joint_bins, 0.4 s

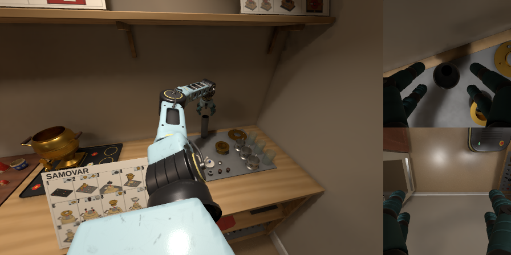R joints 25 128 -16 103 -54 94 91, 331 -477 1205, 0 0 -100, 0 100 0, 112, tips 19 -66 131, 19 66 131, -19 66 131, -19 -66 131. L joints 23 97 -33 51 -91 65 -59, 324 819 1032, 14 38 -91, 94 -34 0, 61, tips 18 39 131, 19 -38 131, -19 -38 131, -19 39 131. Torso joints 740. Base. Head 78 36. Camera 70 87 1457, 17 79 -59, 98 -21 0

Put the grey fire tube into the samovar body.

128 128 128 128 128 128 128 255 128 128 128 128 128 128 128 128 128 128 128 128 122 122 113 126 137 109 129 140 128 128 128 128 128 128 128 128 128 128 128 128 128 128 128 128 128 128
